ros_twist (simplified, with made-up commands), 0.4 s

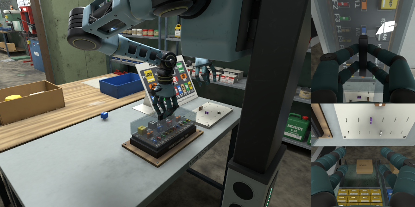R 242 -300 202, -35 1 -94, 0 -100 -1, 59, tips 19 -37 131, 19 38 131, -19 38 131, -19 -38 131. L 262 2 127, -3 0 -100, 100 0 -3, 6, tips 19 11 129, 19 -11 131, -19 -11 130, -19 11 130. Base. Camera -220 600 491, 62 -69 -38, -74 -67 0

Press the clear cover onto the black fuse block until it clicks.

right_twist: {linear: {x: 0.000, y: 0.000, z: 0.000}, angular: {x: 0.00, y: 0.00, z: 0.00}}
right_gripper: {position: 0.059}
right_thumb: {thumb_x: 0.000, thumb_y: 0.000, thumb_z: 0.000}
right_index: {index_x: 0.000, index_y: 0.000, index_z: 0.000}
right_middle: {middle_x: 0.000, middle_y: 0.000, middle_z: 0.000}
right_ring: {ring_x: 0.000, ring_y: 0.000, ring_z: 0.000}
left_twist: {linear: {x: 0.000, y: 0.001, z: -0.015}, angular: {x: 0.00, y: 0.00, z: 0.00}}
left_gripper: {position: 0.000}
left_thumb: {thumb_x: -0.002, thumb_y: 0.000, thumb_z: 0.002}
left_index: {index_x: 0.000, index_y: 0.000, index_z: -0.003}
left_middle: {middle_x: 0.000, middle_y: 0.000, middle_z: 0.000}
left_ring: {ring_x: 0.000, ring_y: 0.000, ring_z: 0.000}
cmd_vel: {linear: {x: 0.000, y: 0.000}, angular: {z: 0.000}}
